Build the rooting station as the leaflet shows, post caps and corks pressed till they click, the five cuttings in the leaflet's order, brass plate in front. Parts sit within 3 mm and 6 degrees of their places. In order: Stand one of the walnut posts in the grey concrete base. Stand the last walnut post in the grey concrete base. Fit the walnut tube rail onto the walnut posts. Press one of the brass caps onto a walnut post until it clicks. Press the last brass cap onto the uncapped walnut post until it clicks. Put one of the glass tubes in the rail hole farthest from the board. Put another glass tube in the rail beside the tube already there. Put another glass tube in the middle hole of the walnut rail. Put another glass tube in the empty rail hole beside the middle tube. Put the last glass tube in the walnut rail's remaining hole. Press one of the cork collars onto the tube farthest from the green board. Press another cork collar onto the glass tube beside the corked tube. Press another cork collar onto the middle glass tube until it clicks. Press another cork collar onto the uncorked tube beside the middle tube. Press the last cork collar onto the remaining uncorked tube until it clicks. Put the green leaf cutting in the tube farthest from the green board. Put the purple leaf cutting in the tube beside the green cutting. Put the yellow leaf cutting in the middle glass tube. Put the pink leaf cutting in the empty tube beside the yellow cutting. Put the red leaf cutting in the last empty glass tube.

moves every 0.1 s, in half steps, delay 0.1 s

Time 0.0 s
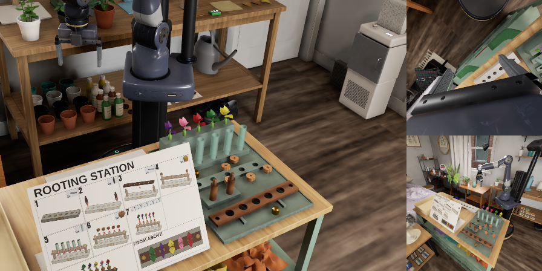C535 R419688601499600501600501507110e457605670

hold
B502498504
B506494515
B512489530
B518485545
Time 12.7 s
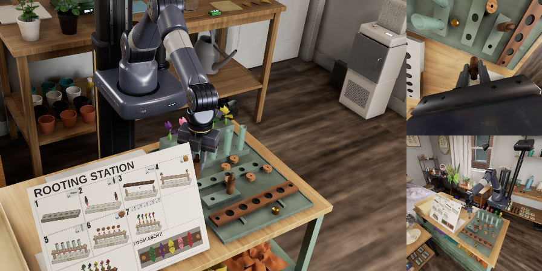C535 R512723525500600500596500470020e485631595

R397498530500476502500
R395502528500476500500
R396504524500476500500
R396502520500474500500
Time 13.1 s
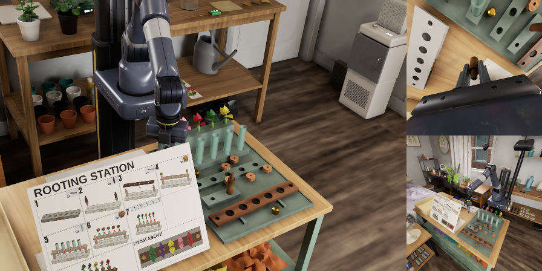C535 R490723531500600500599500489020e474623601

R395502514500474500500
R394504510500476502500
R393504504500476502500
R393504498500474500500
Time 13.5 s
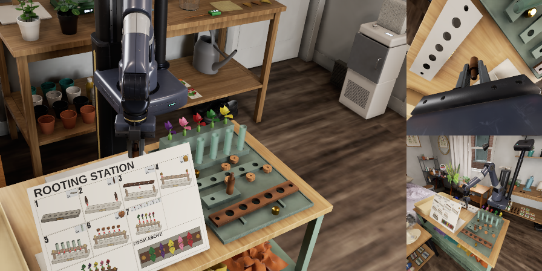C535 R467724534500600500600500508020e463620603

R394504494500476500500
R395504489500476502500
R395504485500474502500
R394506483500474500500
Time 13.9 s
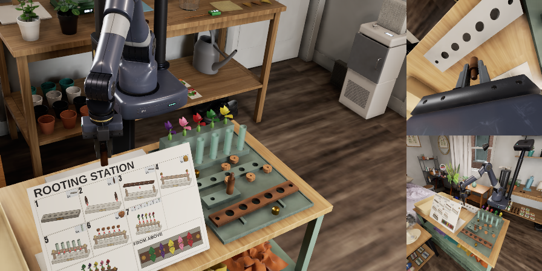C535 R444725532500600501596500527020e453621602

R398506481500476500500
R402510480498480502500
R410512483498484502500
R423514485500490500500
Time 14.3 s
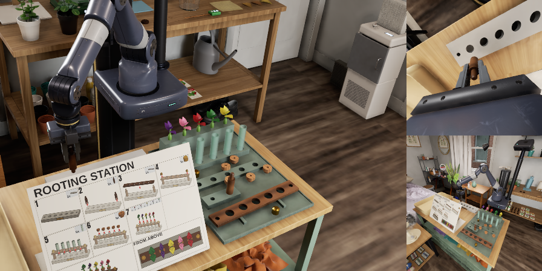C535 R422727528500600501591500542020e443626597

R444518490500496500500
R461522494
R479524497498498502500
R492524499
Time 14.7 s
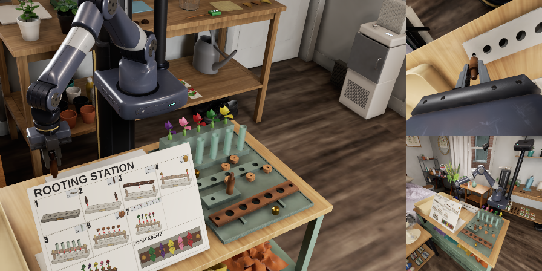C535 R411732525500600501589499545020e436632594

R500516502
hold
hold
hold
hold
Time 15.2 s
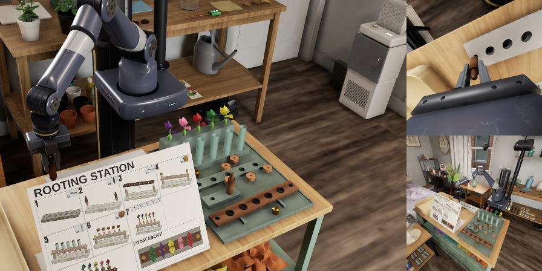C535 R411735525500600501589500546020e435633592

hold
R502498502
hold
R502498500
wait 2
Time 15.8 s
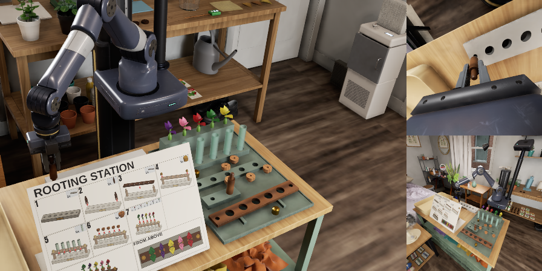C535 R411735525500600501589500546020e435633592

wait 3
R500500502
R503504504
R505508503
R505508503
R502508502500500502500
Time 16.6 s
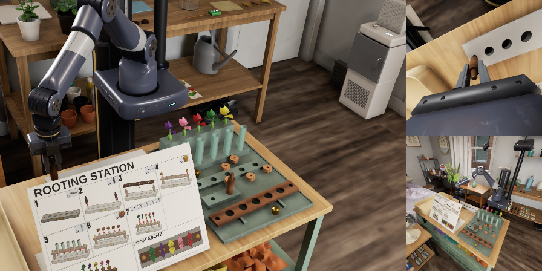C535 R412736525500600501589500546020e435634592

R502508502
R502508502
R500508502
R500508502
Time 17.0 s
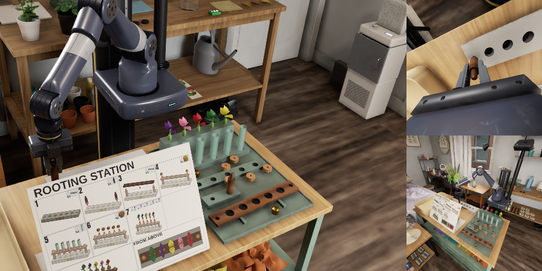C535 R412738525499600501589501546020e436634592

R500510502
R500510502
R500508502
R500508502
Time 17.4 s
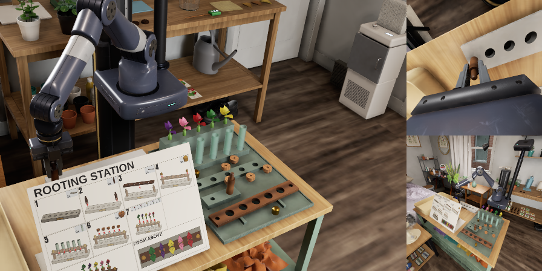C535 R412740526499600501589500546020e435635591

R500508502
R500506502
hold
hold
R500498502
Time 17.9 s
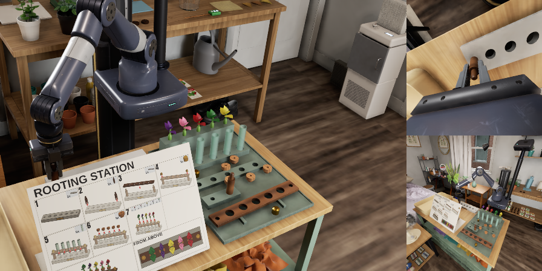C535 R412742526499600501589501546020e435636590

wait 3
R500498500500500500518
hold
R500500502
hold
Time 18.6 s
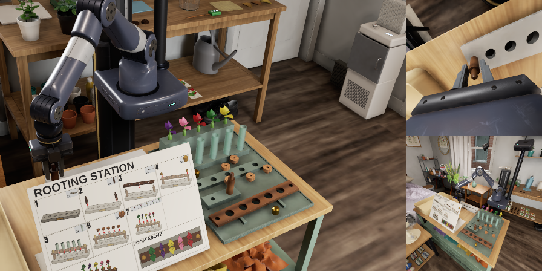C535 R412741525499600501589500546029e435636590

R500492502
R500478502
R502458500
R502434500
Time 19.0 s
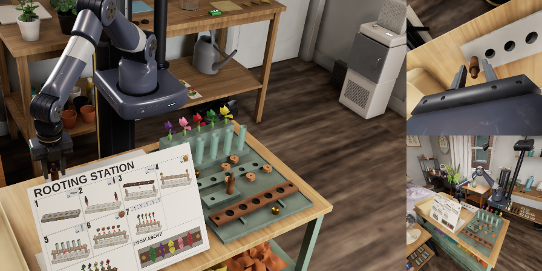C535 R412740526499600501589500546038e435635591

R504418501
R509416503
R520424501
R541436502
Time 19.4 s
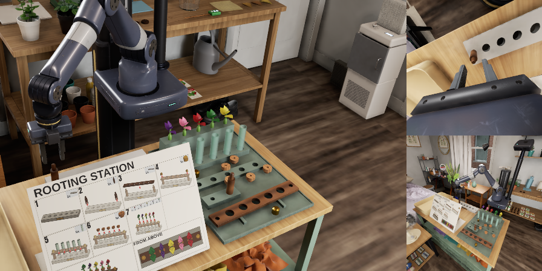C535 R413724526499600501589501546038e438629596

R561446503
R583458504
R598470504
R608482504
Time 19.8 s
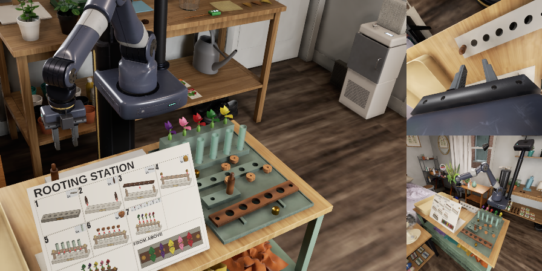C535 R425712526499600501589501546038e445623601

R610494504
R612502503
R612506505500500498500
R610506506
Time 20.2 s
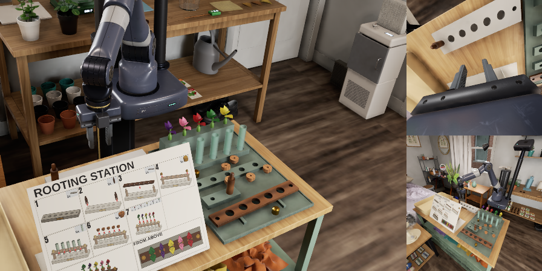C535 R449711526498600501589501546038e455620603

R610508504
R610510504
R610510504
R608508506
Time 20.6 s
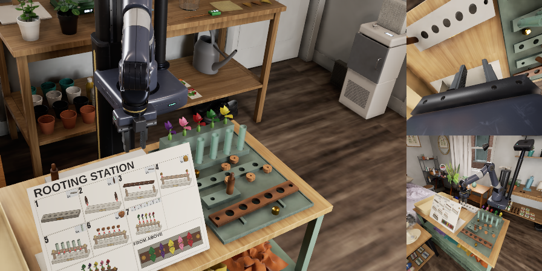C535 R470712527499600500589501546038e465620603

R610508506
R612508505
R610510504498500498500
R608510504
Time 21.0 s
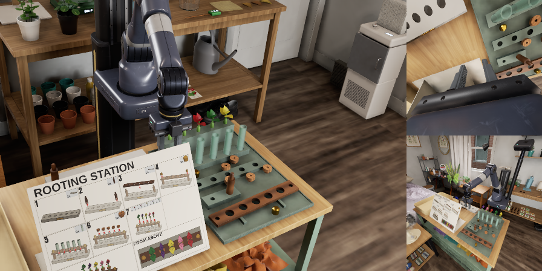C535 R497715528499600500589501546038e475623601

R608510504
R606512506
R606516506
R596516504
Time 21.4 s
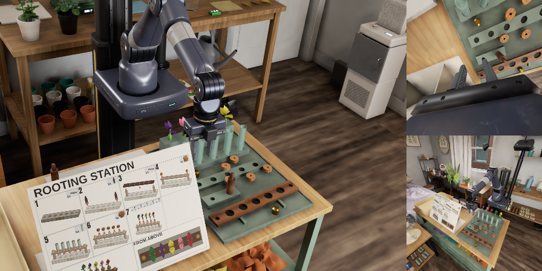C535 R521717528499600499589501546038e487629599

R581518504
R565520504
R545522503
R520524501
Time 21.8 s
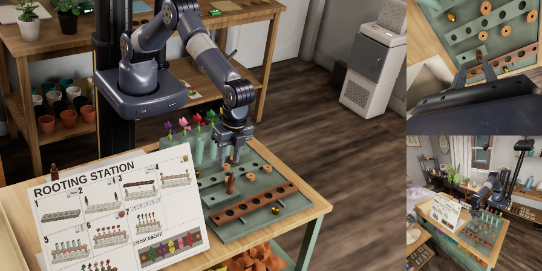C535 R540721529499600499589501546038e497637597

R506522501
hold
hold
hold
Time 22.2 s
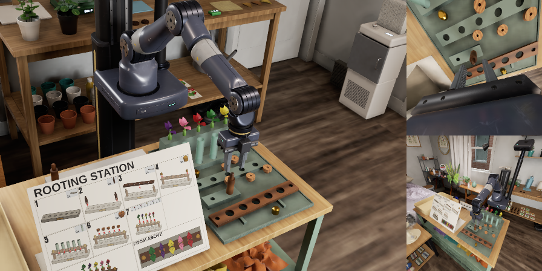C535 R543726529499600499589501546038e499640595

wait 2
R496498501
hold
R496500501
hold
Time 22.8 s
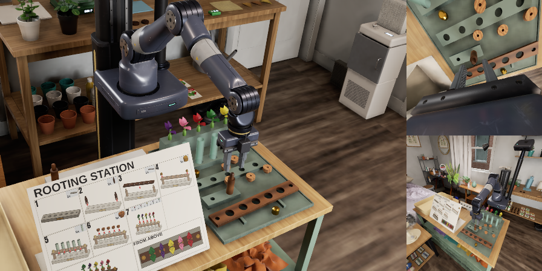C535 R542726529500600499589501546038e499640596

hold
R496510499
R495524497498498500500
R495540497
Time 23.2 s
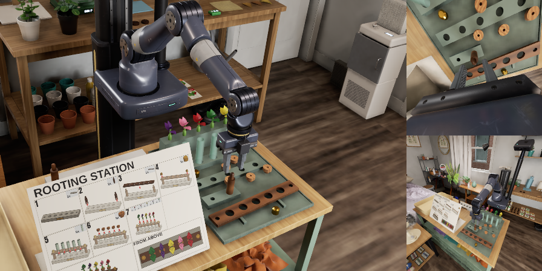C535 R542728529499600499589501546038e499640595

R498548500
R498548500
R498540502
R498528500
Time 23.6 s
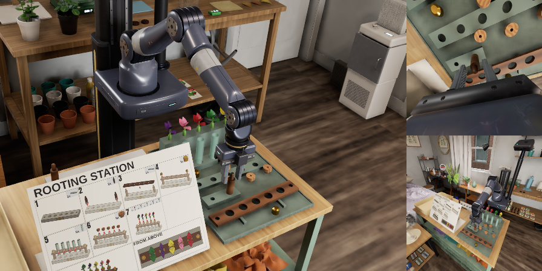C535 R542738528499600499588501547038e500644593

R498520502
R498510500
hold
hold
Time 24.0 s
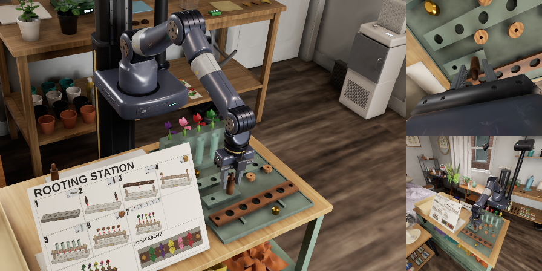C535 R542742528499600498588501547038e501646592

hold
R498498502500500500462
hold
hold
hold
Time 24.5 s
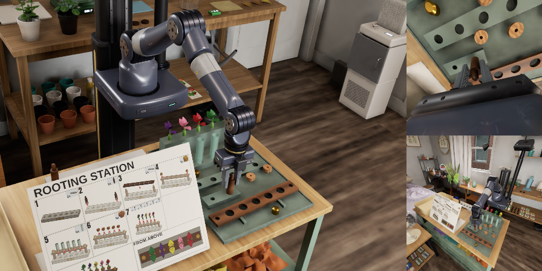C535 R542742528499600498588501547023e501646592

R498498500
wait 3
R498482500
R498462500
R496436501
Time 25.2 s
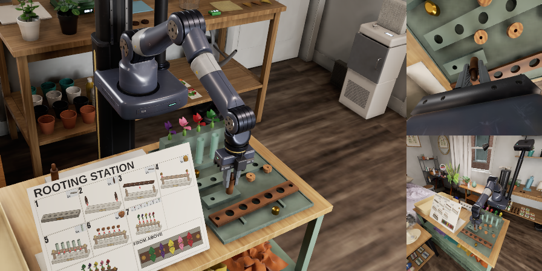C535 R542741528499600499588501547021e501645592

R492420503
R483414509
R470420517
R453428525502498500500
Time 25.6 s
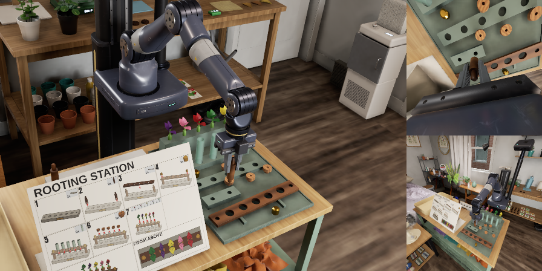C535 R540725529499600498588501547021e498638596

R440442531502496500500
R425458540
R412470548500498502500
R406484550500496502500
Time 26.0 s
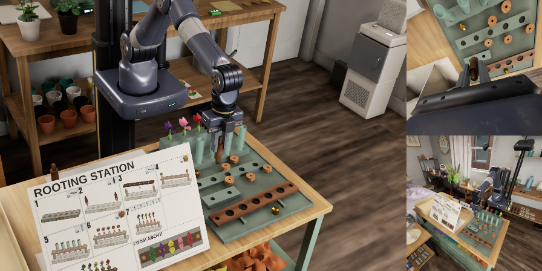C535 R528713536500600499588501548021e489625605

R402494551502496500500
R404504549502496500500
R404510549
R406514550500498502500
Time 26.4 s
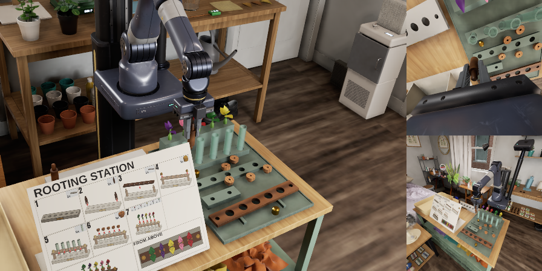C535 R507711547500600499586500551021e477615615

R406520550500496500500
R408528548
R410536546502498502500
R423546540502498502500
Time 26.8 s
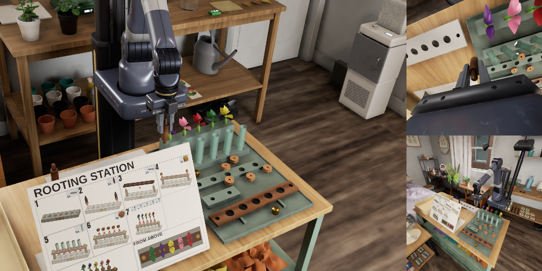C535 R487716558500600499585500553021e468609623

R438552532500498500500
R459556522
R477554511
R491544505
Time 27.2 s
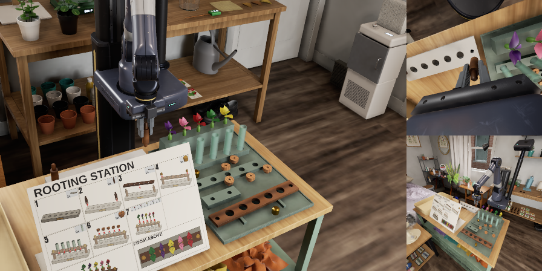C535 R474727565500600500584500554021e464609622

R496530503
R498514500
R500504500
hold
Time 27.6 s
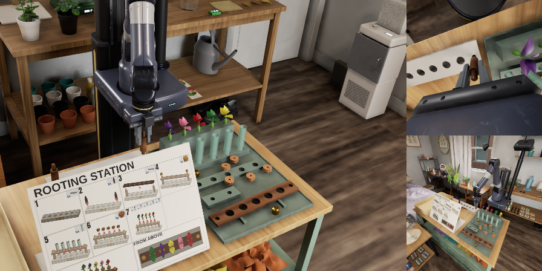C535 R472735565500600500584500554021e464611618

hold
hold
hold
hold
R500500500
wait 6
R500502500
R498506500500498502500
R498508500
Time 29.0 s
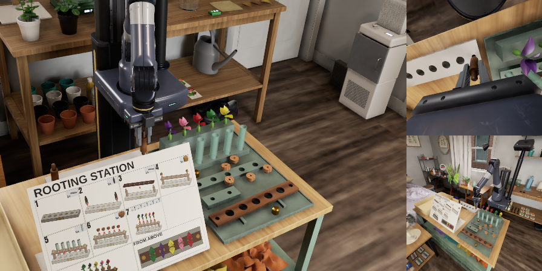C535 R473735565500600500584500554021e465612617

R498508500498500500500
R498510502
R498510502
R500510500
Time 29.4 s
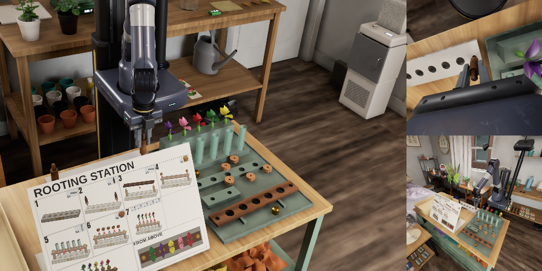C535 R472737565499600499584501555021e465612616

R500508500
R500508500
R500508502
R498510502
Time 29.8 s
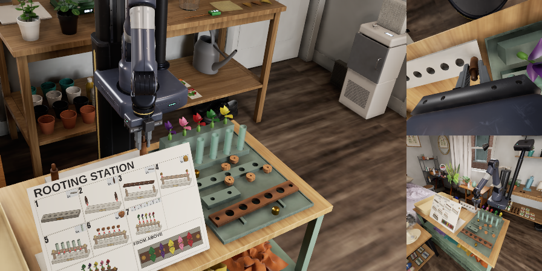C535 R472739565499600499584501555021e465613614

R498510500
R500510500
R500508500
R500506500
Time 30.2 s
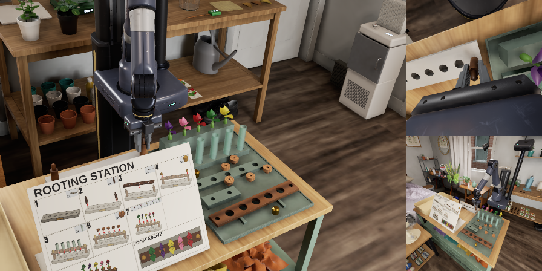C535 R472741565499600499584501554021e465614612

hold
hold
R498500502500500502540
R498500502500500502540
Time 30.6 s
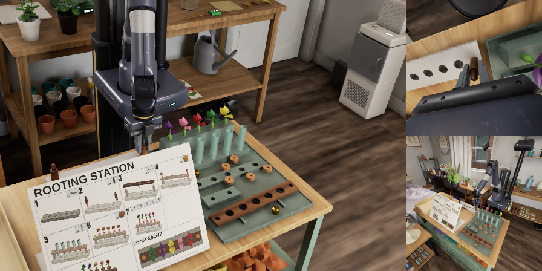C535 R472742565499600499584501555021e466615612

R500500500500500500540
R500500500
hold
hold
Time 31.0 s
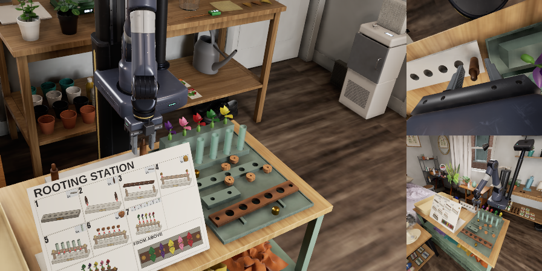C535 R473742565499600499584501554054e466615612

hold
hold
R498496500
R498482500
R500466500
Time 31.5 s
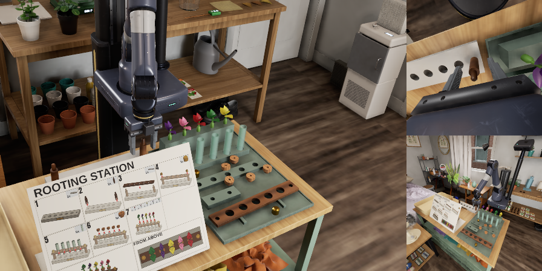C535 R472742565499600499584501554062e466614612

R500444500
R500430500
R504432499
R512440496500502500500
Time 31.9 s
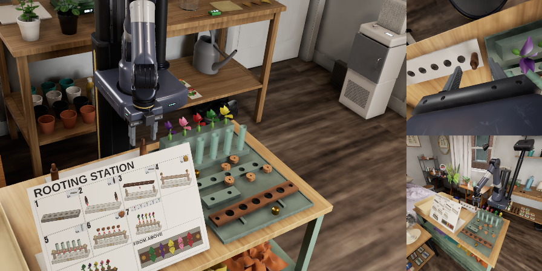C535 R472731565499600499584501554062e464610620

R527454488500506500500
R543468479500512500500
R560482471502522500500
R568492466502530498500
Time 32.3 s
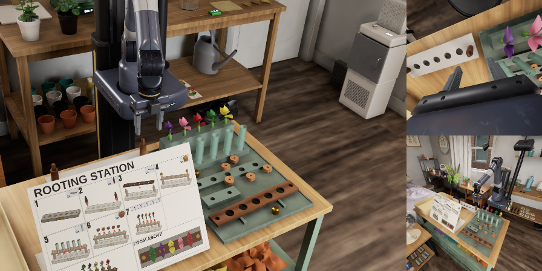C535 R477722563499600499586502552062e465608625

R568502466500534498500
R566506468500536500500
R564510468500536500500
R566512468500536498500
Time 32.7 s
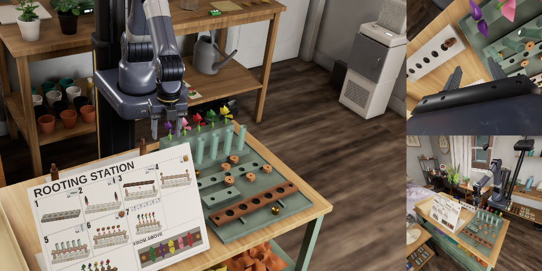C535 R493720555499600500596501527062e472612618

R564514470500536498500
R564514470500536500500
R564516468500536500500
R562516468498536498500
